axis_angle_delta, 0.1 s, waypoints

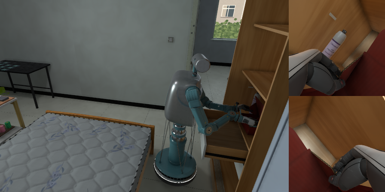R 638 -116 278, 92 36 -15, 36 -93 1, 0, tips 15 37 124, 21 53 125, 4 52 124. L 627 84 276, 96 -24 -16, -25 -97 -1, 1, tips 16 -37 123, 21 -53 125, 5 -53 125. Base. Camera -20 -1565 1118, -19 88 -44, 98 22 1

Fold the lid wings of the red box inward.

right position: -0.3 0.1 -1.3; rotation: -0.07 0.76 0.64 1.4; gripper: 0.0; thumb: 0.1 1.0 -0.4; index: 0.0 -0.5 -0.2; middle: 0.1 -0.4 -0.2
left position: -0.3 0.0 -1.3; rotation: 0.04 0.72 -0.69 1.5; gripper: 0.0; thumb: 0.0 -0.8 -0.3; index: 0.0 0.5 -0.2; middle: -0.1 0.1 -0.1
base: 0.0 -0.1 0.0
